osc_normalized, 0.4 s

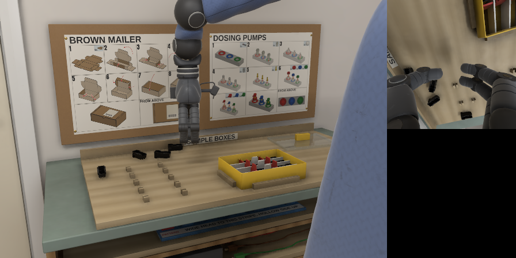R 759 31 84, -2 0 -100, -91 41 2, 35, tips 0 -30 159, 15 28 160, -15 28 161. Base. Camera -125 426 364, 88 -41 -25, -42 -91 -1

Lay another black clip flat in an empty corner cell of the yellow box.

[0.438, 0.249, -0.094, 0.002, 0.003, -0.190, 0.54, 0.000, 0.000, 0.000, 0.000, 0.000, 0.000, 0.000, 0.000, 0.000, 0.000, 0.000, 0.000]
